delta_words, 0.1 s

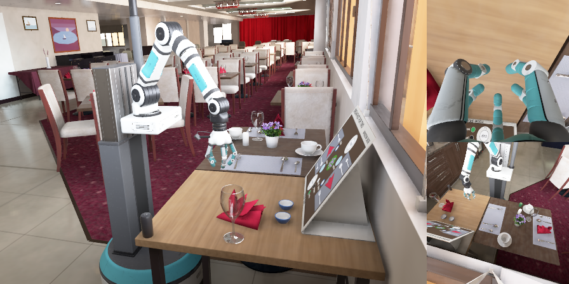R 10 533 1399, 0 100 1, 86 0 51, 58, tips 0 -37 146, 35 -11 147, 21 30 146, -22 30 146, -35 -11 146. Base. Camera 659, -1 30 95, 100 4 0

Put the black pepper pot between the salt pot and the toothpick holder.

R left 23 up 1 near 51 cw 1 close 1t500500500i500500500m500500500r500500500l500500500 B500500500
